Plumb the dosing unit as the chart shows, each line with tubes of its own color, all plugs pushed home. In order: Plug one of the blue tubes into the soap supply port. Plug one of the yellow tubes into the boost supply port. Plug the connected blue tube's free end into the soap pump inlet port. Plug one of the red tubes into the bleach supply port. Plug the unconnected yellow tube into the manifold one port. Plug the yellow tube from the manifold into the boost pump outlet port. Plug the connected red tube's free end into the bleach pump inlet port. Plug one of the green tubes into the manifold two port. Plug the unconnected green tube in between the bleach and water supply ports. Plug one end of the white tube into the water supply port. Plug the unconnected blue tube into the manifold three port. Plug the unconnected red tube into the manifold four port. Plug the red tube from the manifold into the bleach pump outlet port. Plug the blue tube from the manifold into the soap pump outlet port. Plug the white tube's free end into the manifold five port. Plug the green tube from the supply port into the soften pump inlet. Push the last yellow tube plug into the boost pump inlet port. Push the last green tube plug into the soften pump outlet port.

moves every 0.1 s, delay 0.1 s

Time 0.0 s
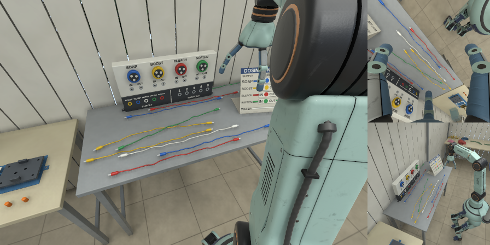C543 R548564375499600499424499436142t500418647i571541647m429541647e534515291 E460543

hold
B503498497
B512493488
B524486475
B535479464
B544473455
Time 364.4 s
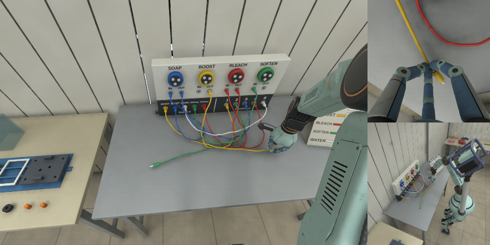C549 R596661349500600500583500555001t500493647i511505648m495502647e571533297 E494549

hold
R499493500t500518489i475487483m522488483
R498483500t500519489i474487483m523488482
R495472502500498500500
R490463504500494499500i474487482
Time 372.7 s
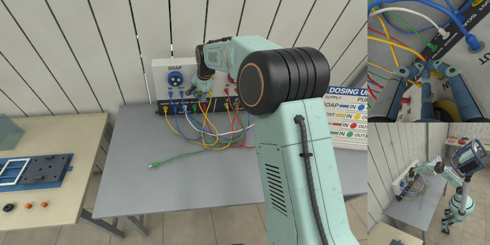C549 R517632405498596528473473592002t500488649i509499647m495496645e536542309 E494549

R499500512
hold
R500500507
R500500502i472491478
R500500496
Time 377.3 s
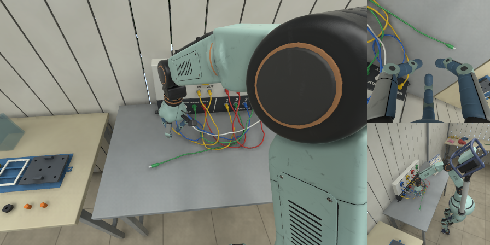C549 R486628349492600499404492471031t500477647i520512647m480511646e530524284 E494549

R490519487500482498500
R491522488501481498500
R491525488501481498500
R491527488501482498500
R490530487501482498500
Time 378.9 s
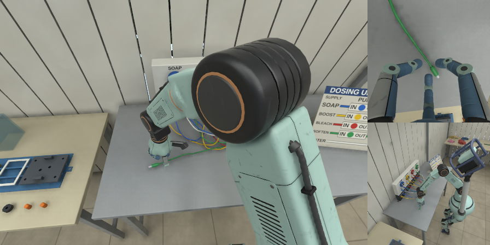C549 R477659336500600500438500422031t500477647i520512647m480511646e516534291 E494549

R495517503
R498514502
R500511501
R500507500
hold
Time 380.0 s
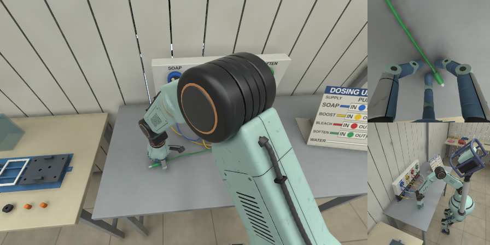C549 R474668338501600501439501421026t500480647i519511647m481511646e512540295 E494549

R499503500t500505500i496498500m504498500
Rt500505500i496498500m504498500
R499503499t500505500i497498500m504498500
Rt500505500i497498500m504498500
R499503499t500505500i497498500m504498500
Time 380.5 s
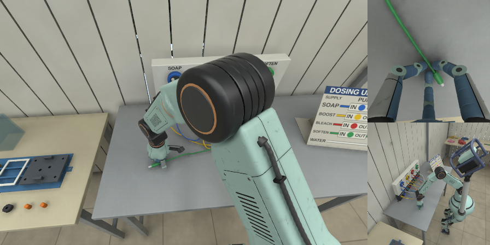C549 R473668338501600501439501421011t500488646i513507646m487507646e512540295 E494549

R498503499t500505500i496498500m504498500
Rt500506500i496497500m504498500
R498504499t500506500i495497500m505497500
R498504499t500504499i499499499m506497499
R498503498t500502498m507497499
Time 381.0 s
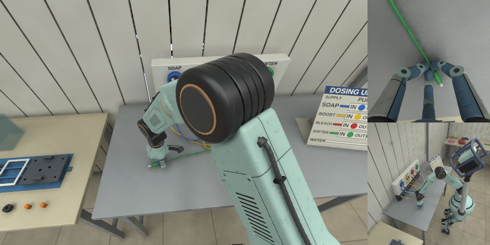C549 R473668338501600501439501421006t500491648i512507648m490505647e512540295 E494549

R498501498m507496499
R499496499m507497499
R500490500t500505498i494498497m505498497
R500485500t500510495i487494494m511494492
R500484500t500515492i482491490m517490487
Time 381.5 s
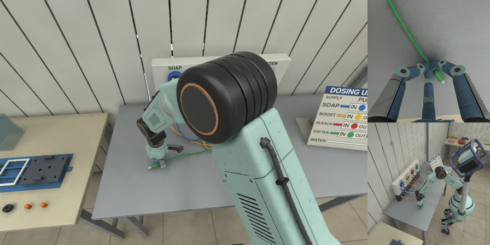C549 R473667337501600501439501421003t500492647i513507647m495503649e512539294 E494549

R500490500t500515492i481490489m518489487
Rt500514492
R500499500
hold
Ri482490489m518489487
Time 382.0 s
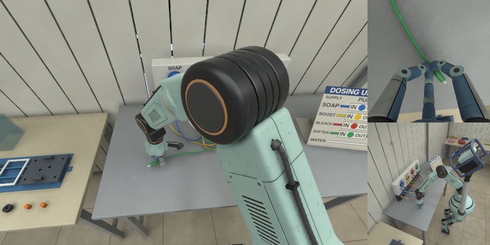C549 R473662337501600501439501421000t500494647i511506647m495503648e514536292 E494549

R501493500t500517489i478488485m522487482
R502482501t500518489
R506469502500502500500
R512461504499506500500
R517455506499510501500m522486482
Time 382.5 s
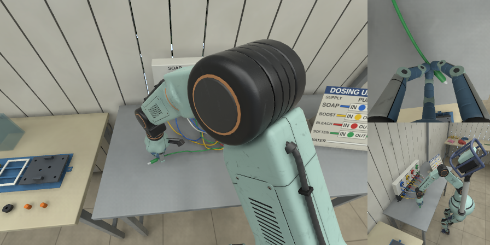C549 R473656337501600501439501421000t500495646i511506647m496504647e517532289 E494549

R521452508499513501500
R524453510499515500500
R528456512500516500500
R534462514500517500500
R539471515499518500500
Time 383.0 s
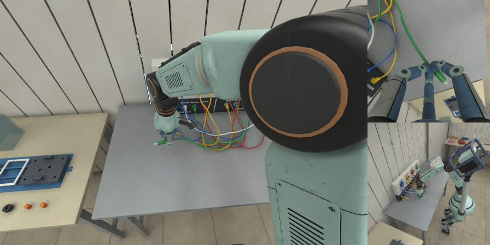C549 R484631342499600500423499437000t500495646i511506647m495504647e529522281 E494549

R542479517499519501500
R543486517500518501500
R543492517500518500500
R543497517500519500500
R543500517500519500500
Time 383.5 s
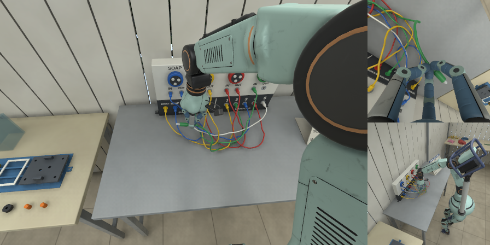C549 R508618352497600500405497470000t500495646i511505646m495504647e539519278 E494549

R541500516500518500500
R541500516501518500500
R541500516501519500500
R540500516501519500500
R540500516501519500500
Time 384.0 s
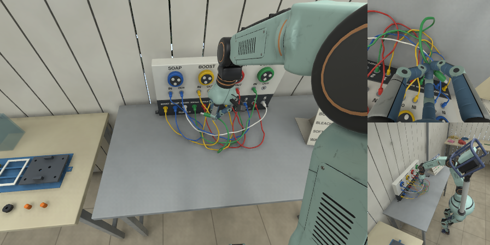C549 R531618361496600502400496505000t500495646i511505646m495504647e545520281 E494549

R540500515501518500500
R541500515500518500500
R541500516501518500500
R542501517501518500500
R544500517501519500500
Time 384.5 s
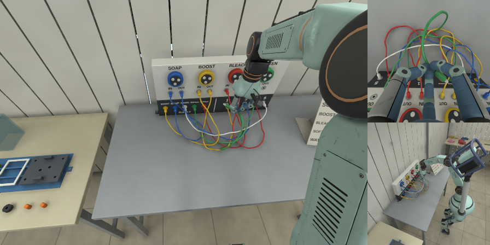C549 R553618370496600504408495539000t500495646i511505646m495504647e552523287 E494549

R545500517501519500500
R546500518501519500500
R548501519501519500500
R549502519501518500500
R550504520502517500500
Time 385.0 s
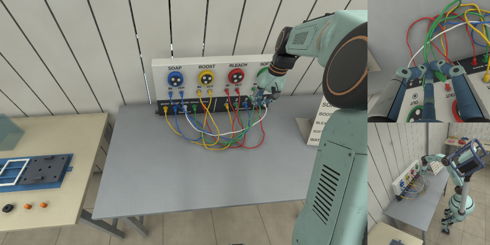C549 R578618380497600506428493569000t500495646i511505646m495504647e561529295 E494549

R546508522502515500500
R541514527501514499500
R529519529501511499500
R514522530501508500500
R504520525
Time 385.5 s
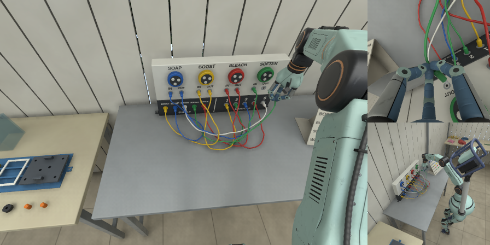C549 R601624394498600508450492586000t500495646i511504646m495504647e572545308 E494549

R500516520501501499500
R499510513
hold
hold
hold
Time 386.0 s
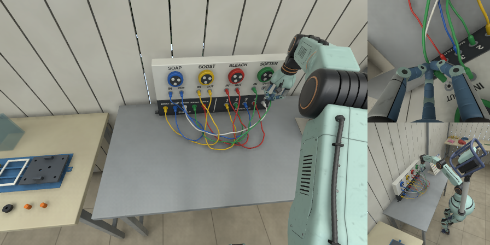C549 R602631403499600509453492588000t500495646i511504646m495504647e574556315 E494549

hold
R499502505500504500500
R498503509500507501500
R499503509499506501500
R500502508500504500500
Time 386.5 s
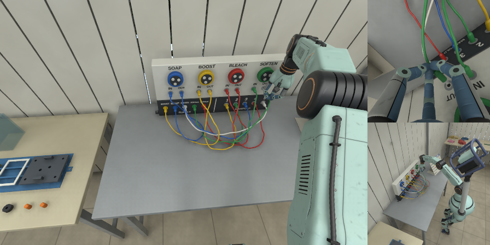C549 R601632405499600509458492590000t500495646i511504646m495504647e575559317 E494549

R500502506500502500500
R500502505
R501503504
R501502504501500500500
R500500502504503501500
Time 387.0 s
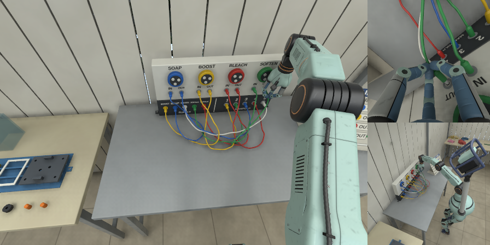C549 R601633408499600508461492592000t500495646i511504646m495504647e575565320 E494549

R499497501508507502500
R499495500510508502500
R499495500509508502500
R499496503506505502500
R499498505
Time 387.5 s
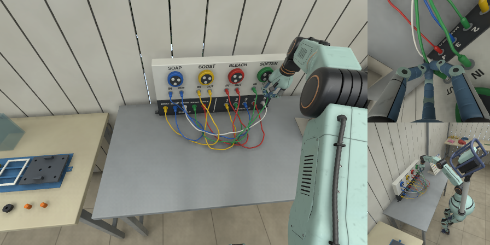C549 R601632409498598521472479594000t500495646i511504646m495503647e574554315 E494549

R499500506
R499500507
R499500505
hold
hold
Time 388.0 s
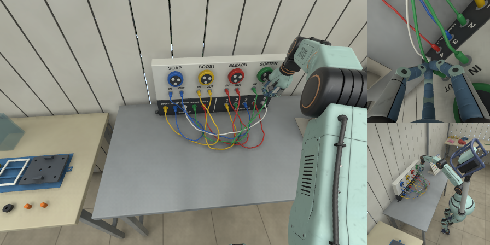C549 R600632410497597523474477594000t500494646i510503646m495503647e574555315 E494549

hold
R499500506t500522486i474488480m528484476
R499500509t500523485i472487479m529484475
R499500510m529484474
R498500511t500524484
R498500512
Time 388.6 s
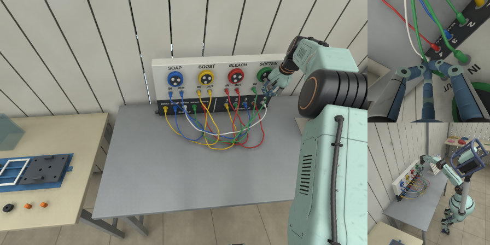C549 R600632412497597522474478594000t500493647i510501646m494501647e575557317 E494549

R498500513
R498499514
R498500513
hold
hold
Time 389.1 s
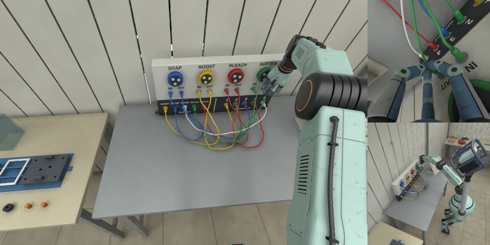C549 R600631414497597523473477594000t500492647i510500645m494500647e575560318 E494549

R499501505
R499501501
R500501497
R501501494
R501501496
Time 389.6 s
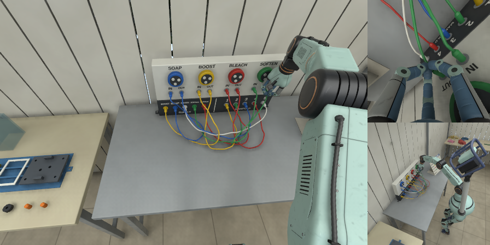C549 R600631412497597523474477594000t500493647i510501646m494501647e575557316 E494549

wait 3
Rt500522485m529484475
Rt500514490i481492486m520489483
Rt500496497i497501496m501500495
Rt500484500i508508500m487507499
Rt500481502i509509501m485509500
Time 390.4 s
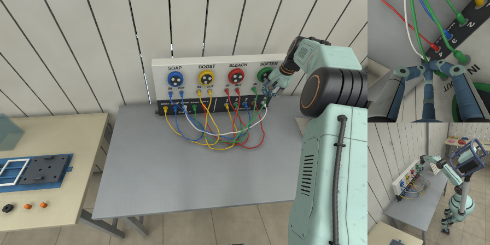C549 R600632411497597523474477594000t500494645i511503645m494503646e574555315 E494549

Rt500482503i509509502m486508502
Rt500493501i505504501m493504501
Rt500500501m498501500
Rt500503500i500499500
hold
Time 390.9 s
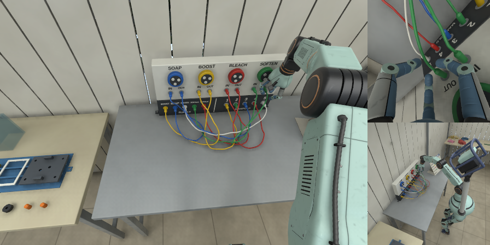C549 R600632411497597523474477594033t500475647i521512646m480512646e574555315 E494549

hold
R500491494t500494499i505503500m495503500
R500482487t500482500i515509500m484509501
R498474479499498499500t500481500i516509500m484509500
R496469472499496499500m488507500
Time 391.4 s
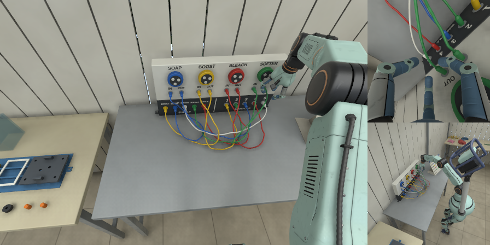C549 R600627407497597523473477593052t500465647i529517647m471517647e574551312 E494549

R492468466499493499500
R488470461498492498500
R486470458497491498500i501501500
R485471458497490498500
R486472459497489498500
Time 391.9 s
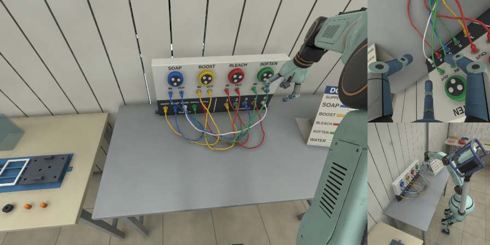C549 R596611389498598521461479590070t500457647i537521647m463521646e568531296 E494549

R486472459497489498500
R485472458498491498500
R485473459498492498500
R487476464498494498500
R489480470498496499500
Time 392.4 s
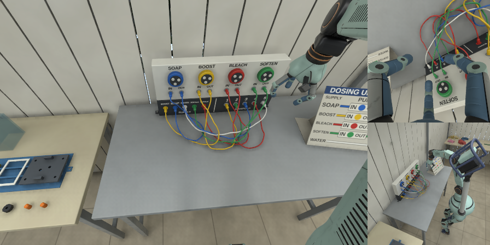C549 R587595365498598519444484581070t500457647i537521646m463522646e559517275 E494549

R492484477
R494488483
R497494490
hold
R500500501
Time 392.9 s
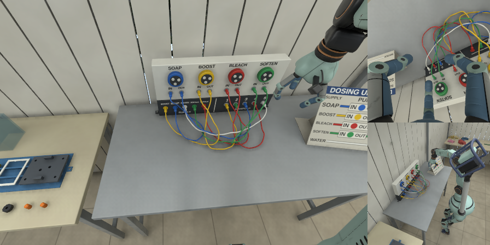C549 R584588355499598518442485580070t500457647i537521646m463522646e555512263 E494549

hold
hold
hold
hold
hold
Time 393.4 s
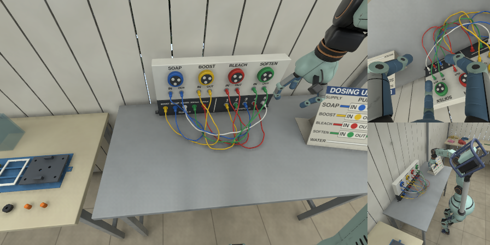C549 R584588355499599517442485580070t500457647i537521646m463522646e555513263 E494549

hold
hold
hold
hold
hold
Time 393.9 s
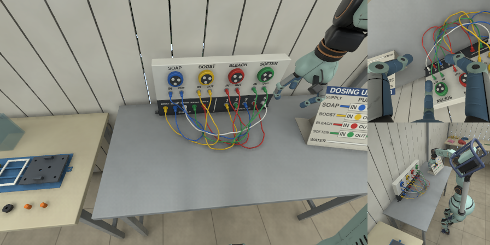C549 R584588355499599517442485580070t500457647i537521646m463522646e555513263 E494549

done
